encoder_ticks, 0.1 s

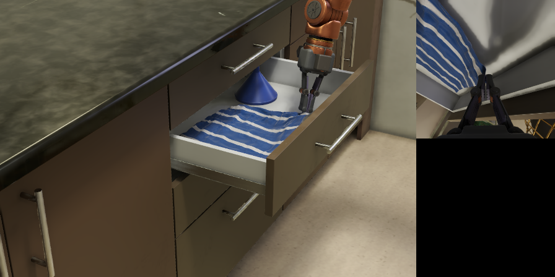R joints -90 22 29 16 -1 15 22, 290 530 68, -28 21 -94, 18 -95 -26, 2. Torso joints 515. Camera -1191 815 779, 88 -3 -47, -4 -100 -2
1027,2302,2383,2229,2041,2222,2301,2,515

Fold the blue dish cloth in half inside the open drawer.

1030,2327,2382,2206,2141,2261,2260,0,515
